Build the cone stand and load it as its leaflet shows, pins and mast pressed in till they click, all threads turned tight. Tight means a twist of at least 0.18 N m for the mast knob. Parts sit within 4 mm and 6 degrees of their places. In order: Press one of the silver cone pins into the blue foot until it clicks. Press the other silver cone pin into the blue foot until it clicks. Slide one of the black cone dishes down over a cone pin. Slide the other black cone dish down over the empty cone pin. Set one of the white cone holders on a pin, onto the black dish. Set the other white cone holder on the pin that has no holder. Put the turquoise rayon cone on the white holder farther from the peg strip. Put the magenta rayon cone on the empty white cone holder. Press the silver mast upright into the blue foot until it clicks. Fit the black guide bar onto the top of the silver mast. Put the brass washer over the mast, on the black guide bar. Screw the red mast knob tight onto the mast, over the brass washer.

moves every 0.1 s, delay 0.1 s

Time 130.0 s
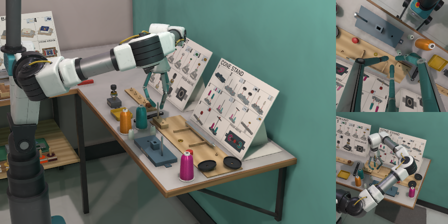C524 R485721757500600499458500591023t500482700i516509700m484509699e476635667

R492502577501498499500
R492509571
R494516556
R495519538
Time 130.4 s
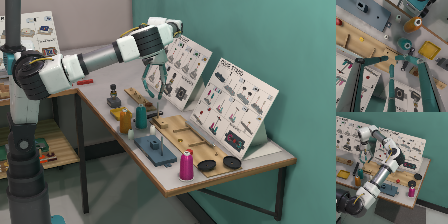C524 R482722781500600499456501590023t500482700i516509700m484509699e475636691

R497517520
R498510509
hold
hold
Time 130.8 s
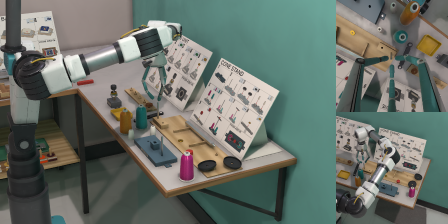C524 R482727788500600500456500590023t500482700i516509700m484509699e474640700

hold
hold
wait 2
R500508500t500502500i498499500m501499500
R502518499t500506498i493496498m507496498
